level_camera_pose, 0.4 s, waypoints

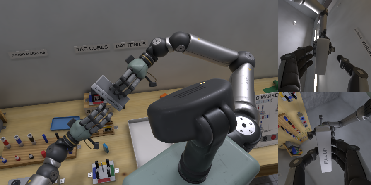R -79 583 595, -69 42 -59, 29 -59 -75, 25, tips 0 -21 144, 23 21 146, 0 21 146, -23 21 146. L -127 639 551, 72 -45 53, -22 57 79, 66, tips 0 43 145, 23 -41 147, 0 -41 147, -23 -41 147. Base. Camera 1071, 1 71 71, 100 -1 0
R480646399431542441529441425025t500500500i500500500m500500500r500500500 L468660388572455553478557579066t500500500i500500500m500500500r500500500 B500500500

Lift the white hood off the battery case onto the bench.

R480646399431542441529441425011t500534482i500480492m500480492r500480492 L473655390567449554477555580054t500494500i500506500m500506500r500506500 B500500501
